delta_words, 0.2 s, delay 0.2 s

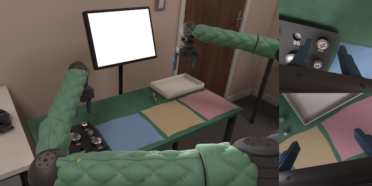R 275 525 1293, 0 100 0, 95 0 31, 110. L -245 635 961, 0 100 0, 83 0 55, 52. Base. Camera 727, 2 48 88, 100 -4 0

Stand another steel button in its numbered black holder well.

R right 0 L right 74 away 67 tipaway 0 close 3 B500500500
